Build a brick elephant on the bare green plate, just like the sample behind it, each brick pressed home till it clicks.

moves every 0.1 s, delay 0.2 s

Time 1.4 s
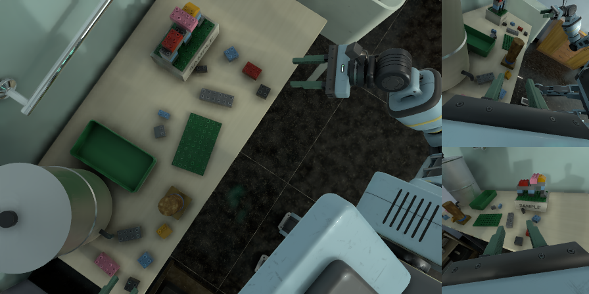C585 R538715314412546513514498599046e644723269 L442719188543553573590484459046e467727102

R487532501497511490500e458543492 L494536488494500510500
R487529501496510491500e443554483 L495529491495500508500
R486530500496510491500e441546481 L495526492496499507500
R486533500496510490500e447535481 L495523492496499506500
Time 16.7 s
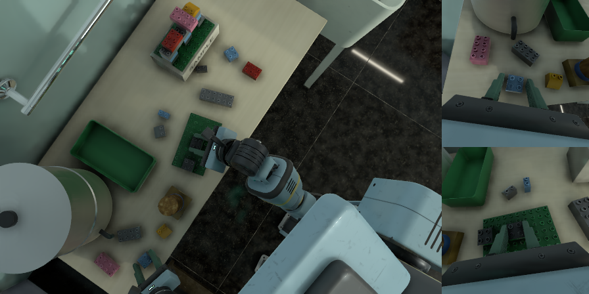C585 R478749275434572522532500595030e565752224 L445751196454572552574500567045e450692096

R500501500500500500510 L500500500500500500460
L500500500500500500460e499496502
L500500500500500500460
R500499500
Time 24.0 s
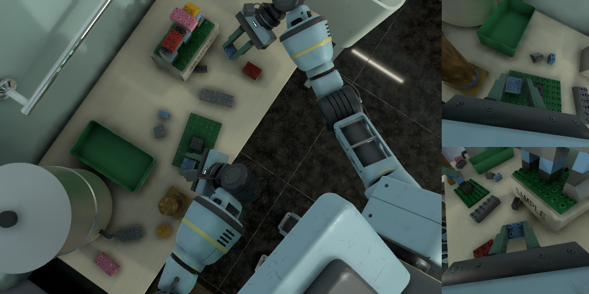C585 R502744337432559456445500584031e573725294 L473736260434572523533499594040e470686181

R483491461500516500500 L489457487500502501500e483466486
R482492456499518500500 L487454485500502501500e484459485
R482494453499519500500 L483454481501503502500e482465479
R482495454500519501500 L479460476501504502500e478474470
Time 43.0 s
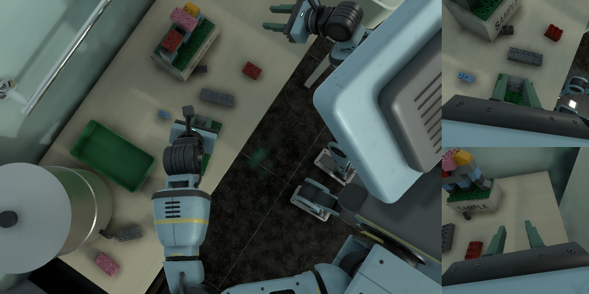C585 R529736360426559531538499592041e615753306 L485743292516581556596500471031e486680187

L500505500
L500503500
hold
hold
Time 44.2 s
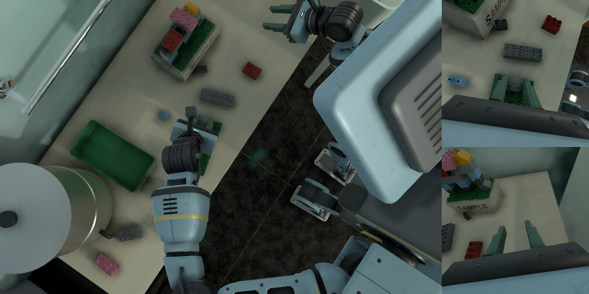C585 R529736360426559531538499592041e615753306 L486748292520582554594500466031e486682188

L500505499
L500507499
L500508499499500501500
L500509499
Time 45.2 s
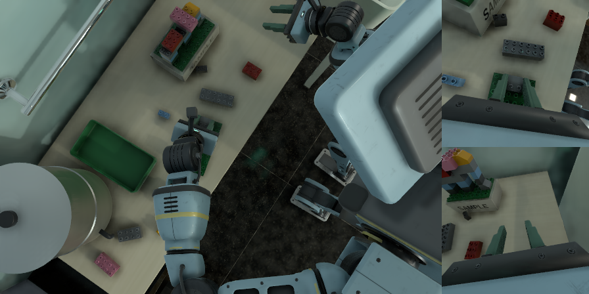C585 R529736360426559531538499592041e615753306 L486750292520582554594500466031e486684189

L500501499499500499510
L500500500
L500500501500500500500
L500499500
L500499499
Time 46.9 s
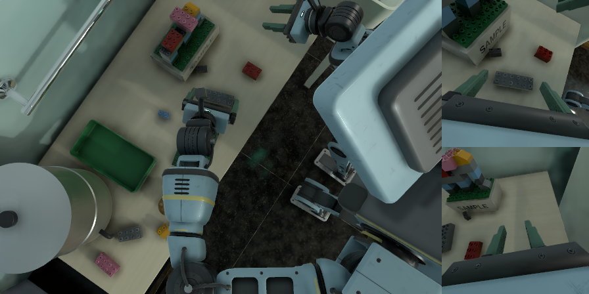C585 R529736360426559531538499592041e615753306 L494743309518573566597499474110e485684198

L500504501501500500500
L500502500
hold
hold
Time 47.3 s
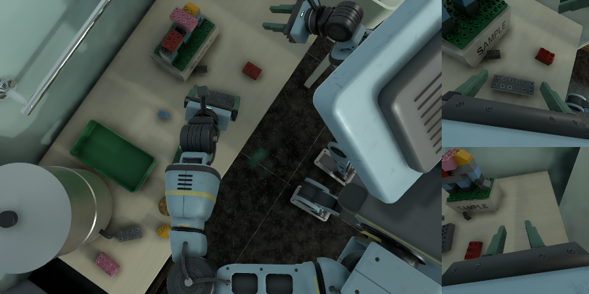C585 R529736360426559531538499592041e615753306 L494745310518572567597500474110e485685199

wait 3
L500503500
L501507501
L501511501
L500513500501499500500
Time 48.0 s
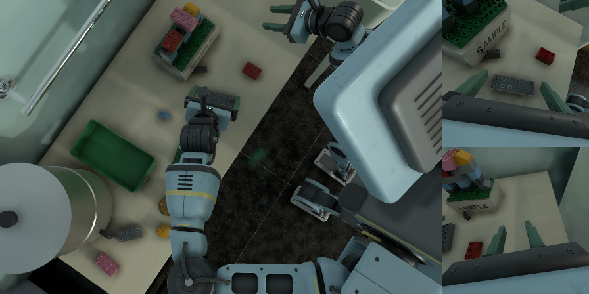C585 R529736360426559531538499592041e615753306 L495746310518572567597500474110e485686199

L500511499
L500507499
hold
hold
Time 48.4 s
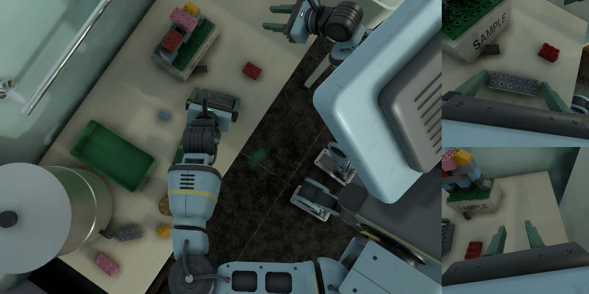C585 R529736360426559531538499592041e615753306 L495751310517571568597500475110e486688199

L500500500500500500460
L500500500500500500460
L500500500500500500460
L500500500500500500460
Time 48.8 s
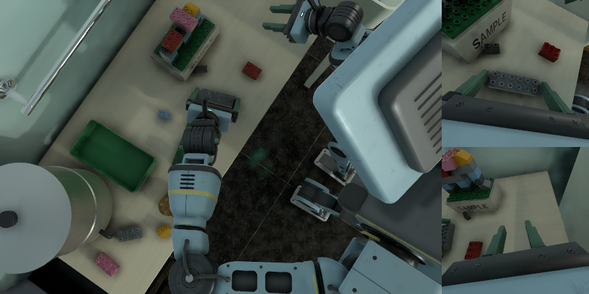C585 R529736360426559531538499592041e615753306 L495751310517571568597500475095e486689199

L500499500500500500490
L500494500500500500490
L500487500500500500490
L499480499500499500500
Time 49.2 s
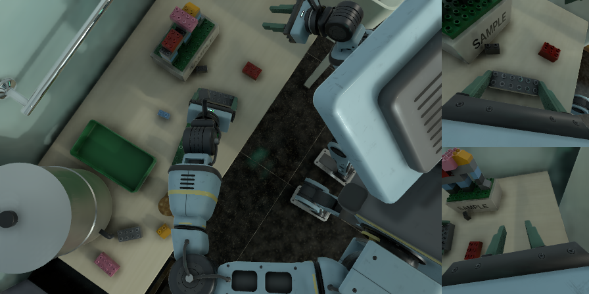C585 R529736360426559531538499592041e615753306 L495749310517571568597500475094e486688199

L498475497500497499500e498484494
L496477492499491500500
L493481488500486500500
L492485485500483500500
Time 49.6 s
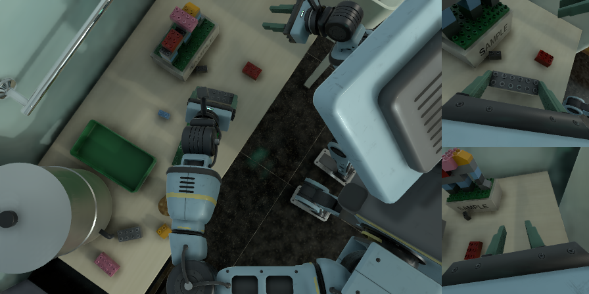C585 R529736360426559531538499592041e615753306 L494741309513572568598500481094e485682196

L491487483500482500500
L491488483500481500500
L490490483500480499500
L490491482500480500500
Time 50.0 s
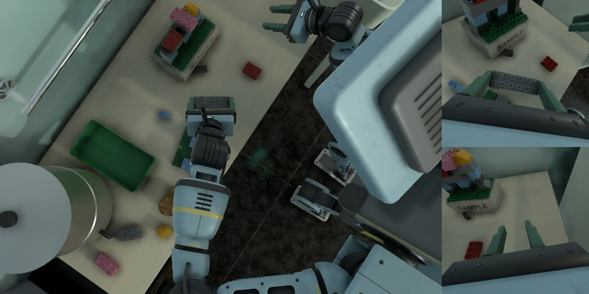C585 R529736360426559531538499592041e615753306 L490735302495572570600500507094e486680188

L491492482500481500500
L491493482500481500500
L491495482500481500500e502502493
L491498481500481500500e502502495
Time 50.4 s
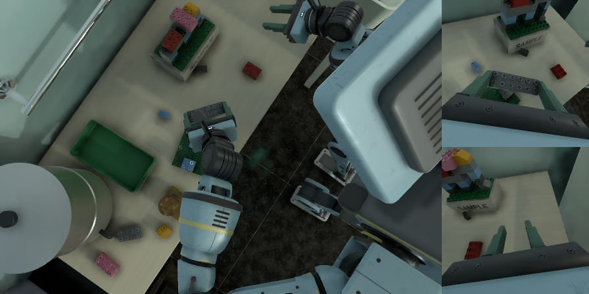C585 R529736360426559531538499592041e615753306 L486731294475572565593500536094e488682182

L492499481500481500500e501501495
L492500481500481500500
L491501481500481500500
L491502481500480500500
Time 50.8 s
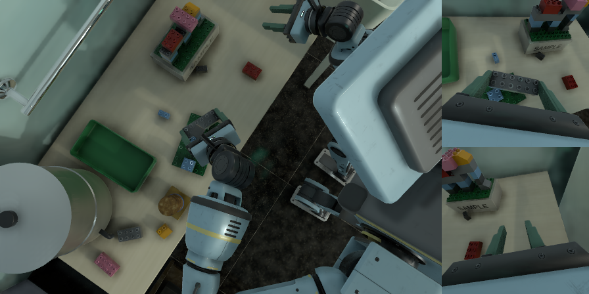C585 R529736360426559531538499592041e615753306 L482730285456571554578500563094e488683180

L492503480500481500500
L493504481500481500500
L493504481500482500500
L494506483500483500500e499503504
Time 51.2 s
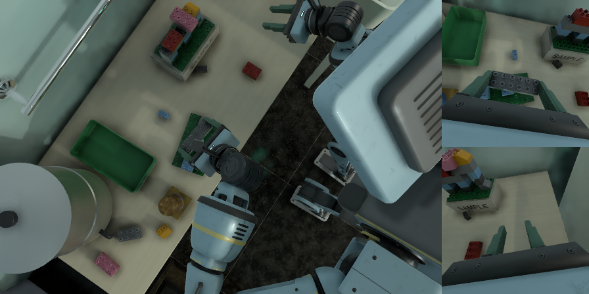C585 R529736360426559531538499592041e615753306 L479731277444571542559499581094e489685180

L494507485500485500500
L495507488500488500500
L496507490500491500500
L498506493499494500500
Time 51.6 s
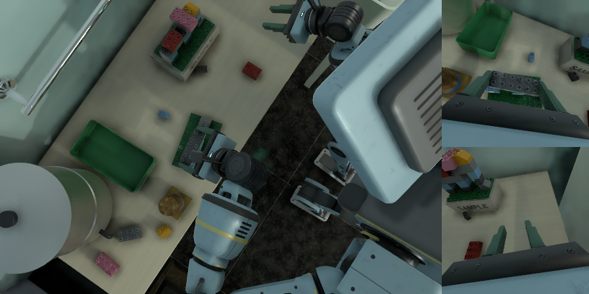C585 R529736360426559531538499592041e615753306 L476734270435571528538499592094e489687182

L499505496499497500500
L500504499
L500503500
L500501500
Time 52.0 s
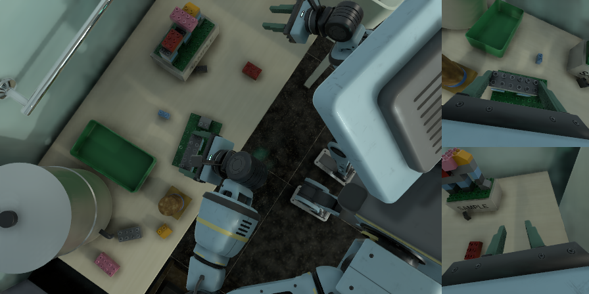C585 R529736360426559531538499592041e615753306 L476736269434571524534500594094e489689182

hold
hold
L500500500
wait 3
L500503500500499499500
L500505499
L500505499
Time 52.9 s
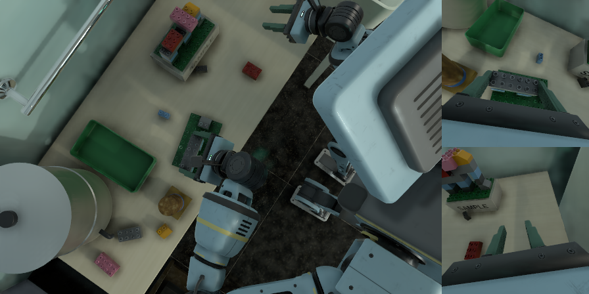C585 R529736360426559531538499592041e615753306 L476737268435572524534500594094e489689182

L500505500
L500505500
L500506500499500499500
L500508499499500498500
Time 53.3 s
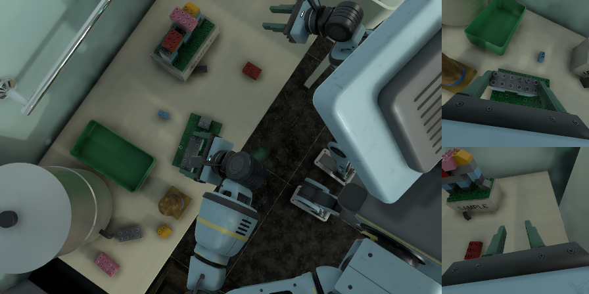C585 R529736360426559531538499592041e615753306 L476739268434572524534500594094e489690182

L500511499
L501513499
L501513499499500497500
hold
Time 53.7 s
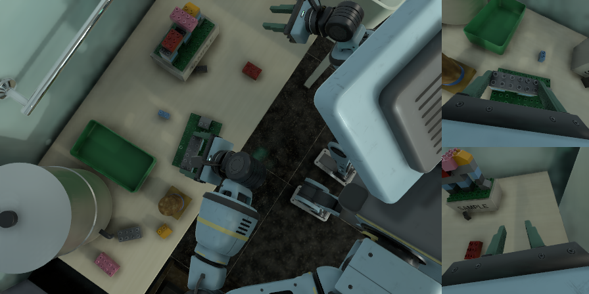C585 R529736360426559531538499592041e615753306 L476740268434572524534500594094e489690182

hold
L500507499500500498500
L500502500500500499510
L500501500
hold
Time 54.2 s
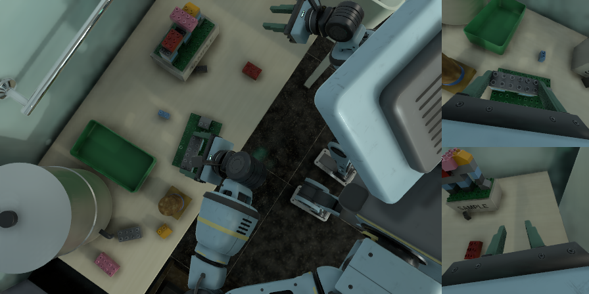C585 R529736360426559531538499592041e615753306 L476740268434572524534500594094e489691182

L501499500
L501498500
L500494500e499494500
L500488501e498491501
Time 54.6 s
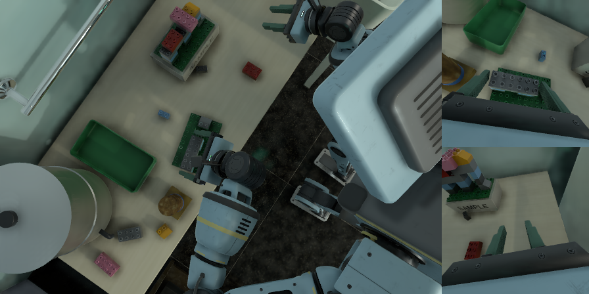C585 R529736360426559531538499592041e615753306 L476740268435572524534500594104e489691182

L501482507e496491506
L502480515500500501460
L503482528501500502460
L504488540501499503460
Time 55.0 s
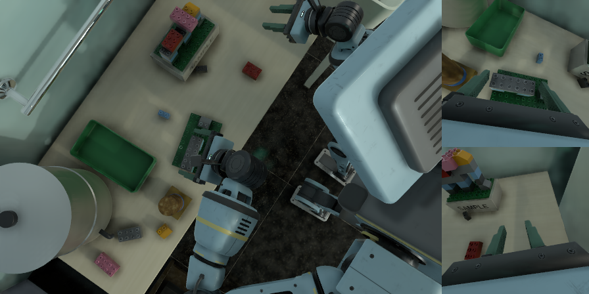C585 R529736360426559531538499592041e615753306 L476734270435572524534500594103e488687185

L505491549501499503460e495502553
L506493553501500503500e499500556
L506496553502500504500e503502554
L506500553502500504500e507502553
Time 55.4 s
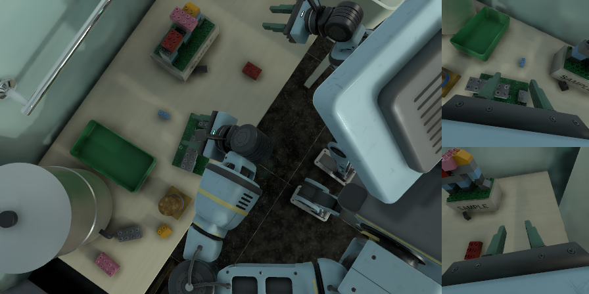C585 R529736360426559531538499592041e615753306 L478729288432569524533500594046e486688207

L506505552501500503500e509494552
L506508551501500503500e513494550
L506510546502500503500e515497545
L505511539501500502500e514494537
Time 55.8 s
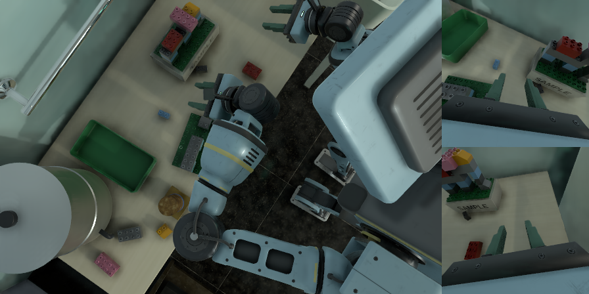C585 R529736360426559531538499592041e615753306 L481730314428565525533500595042e489687230

L503509531501500502500e513496530
L502508523e511501521
L502508514501500501500
L501506508
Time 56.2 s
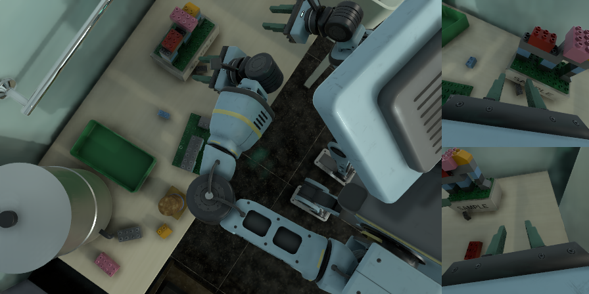C585 R529736360426559531538499592041e615753306 L482734328426562525532500595042e495686243

L500503504
L501502502
hold
hold
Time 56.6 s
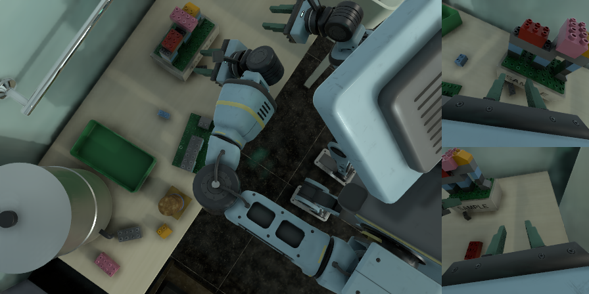C585 R529736360426559531538499592041e615753306 L482736330425562526532500595042e496687245

hold
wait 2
L499503499
L499506499499501501500
L500511499
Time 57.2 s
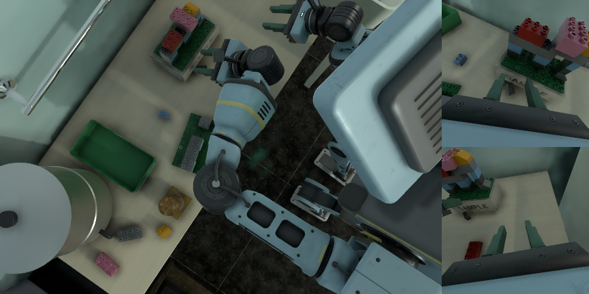C585 R529736360426559531538499592041e615753306 L482736330426562526532499595042e496687245

L501515500e502501503
L500520500e502498504
L499522500e503503504
L500521500e503508502
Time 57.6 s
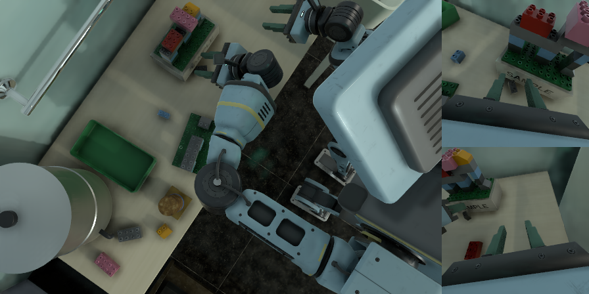C585 R529736360426559531538499592041e615753306 L482744330425561526533501594042e497688246

L501515500
L501508501
L500504500
L499502500
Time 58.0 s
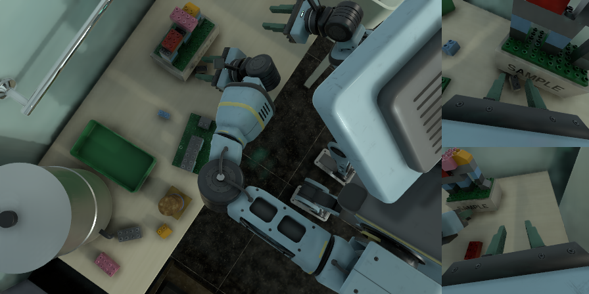C585 R529736360426559531538499592041e615753306 L482749330425561526533501594042e498691247

hold
hold
L501500500500500500460
L501500500500500500460
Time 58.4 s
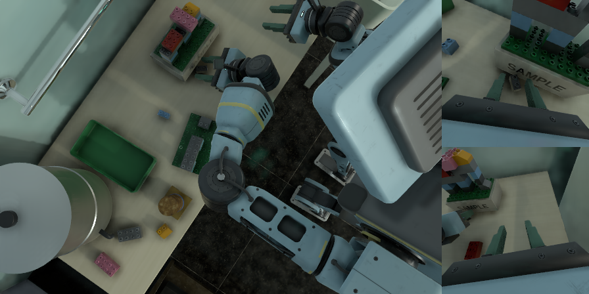C585 R529736360426559531538499592041e615753306 L482750330425561526533501594042e498691247

L500500500500500500462
hold
hold
hold
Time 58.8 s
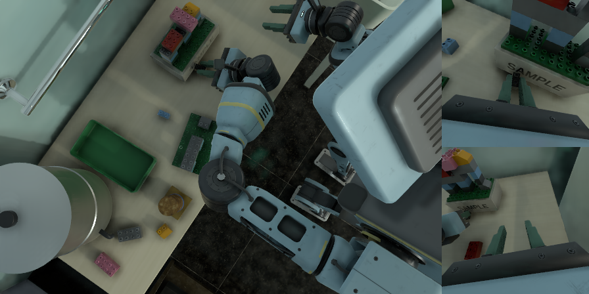C585 R529736360426559531538499592041e615753306 L482750330425561526533501594015e498691247

hold
L502500499e500497501
L504500498e500494502
Le500495502
L501500500500500500515
hold
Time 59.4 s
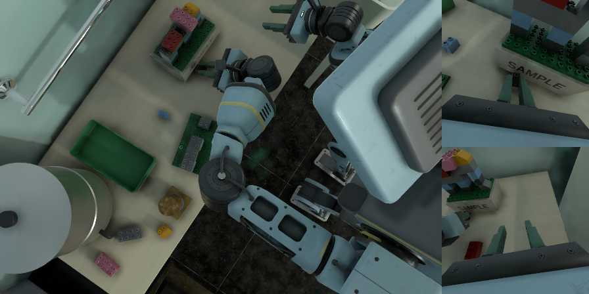C585 R529736360426559531538499592041e615753306 L483750329425561526533501594015e498689247

hold
hold
hold
L498496501
L496493501
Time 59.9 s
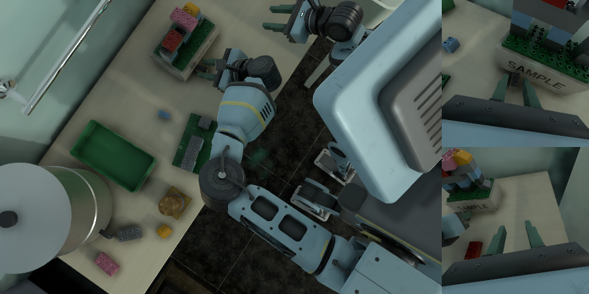C585 R529736360426559531538499592041e615753306 L483750329425561526533501594030e498689247

L496494501
L499498500
hold
hold
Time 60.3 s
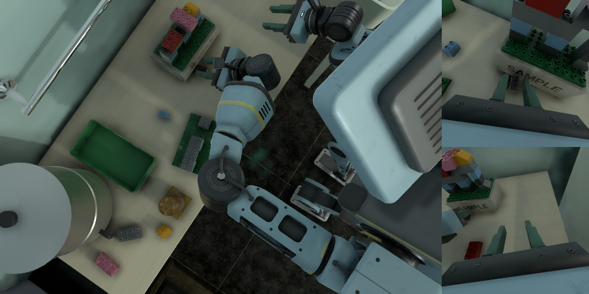C585 R529736360426559531538499592041e615753306 L482748330425561526533501594030e498688247

hold
L500502500500501500500
L500504500
L501506500
L501506500
L500505500
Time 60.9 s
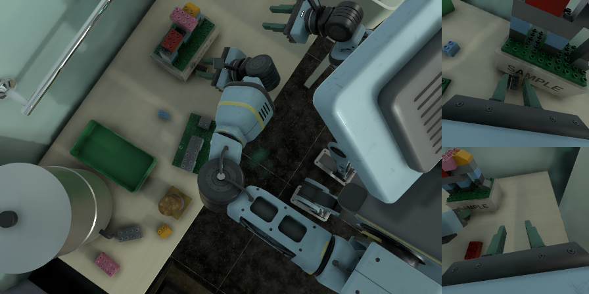C585 R529736360426559531538499592041e615753306 L482749330425561527534501594030e498689247

L500503500
hold
hold
L499500500501501500470
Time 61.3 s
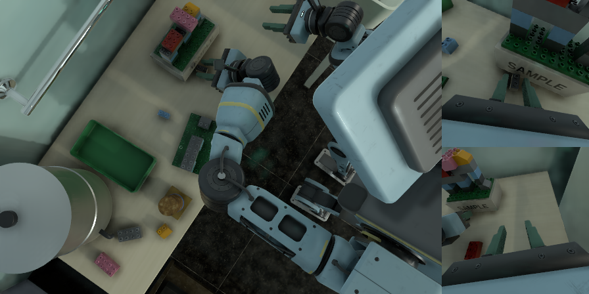C585 R529736360426559531538499592041e615753306 L483751330425561527534501594030e498690247

hold
L500500500500500500500
hold
hold
